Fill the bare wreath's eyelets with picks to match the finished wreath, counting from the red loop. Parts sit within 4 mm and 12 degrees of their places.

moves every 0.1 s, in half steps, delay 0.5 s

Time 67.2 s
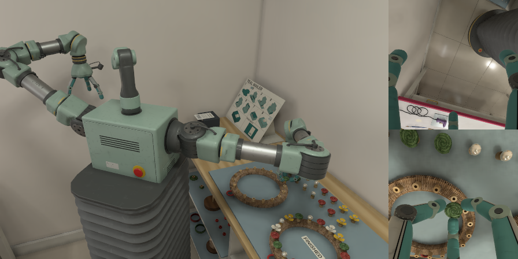C528 R598687485500600500496500400027t500479646i519511646m481511646e586618416 L373615550500600500594500466142t500582647i571459647m429459647e323565501

R497504499
R497512499
R497518499
R500516500
R499514498
R499510498
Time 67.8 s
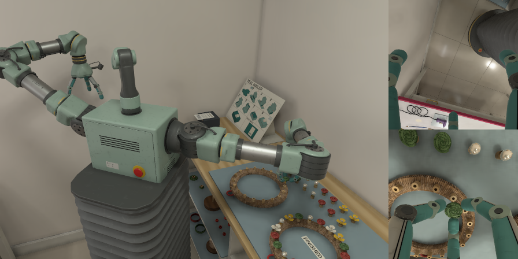C528 R598687485500600500496500400027t500479646i519511646m481511646e586618416 L373615550500600500594500466142t500582647i571459647m429459647e323565501

hold
hold
hold
R499506498
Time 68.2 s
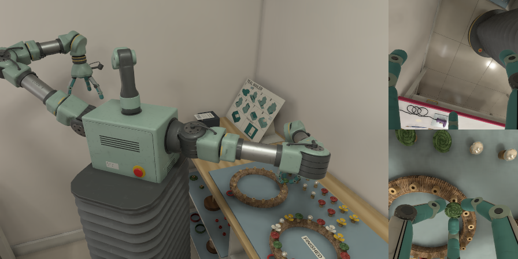C528 R598690485500600500496500400027t500479646i519511646m481511646e586618417 L373615550500600500594500466142t500582647i571459647m429459647e323565501

R499512498
R499512498
R499508498t500503498i495497498m505498498
Rt500501500i498499500m502499500
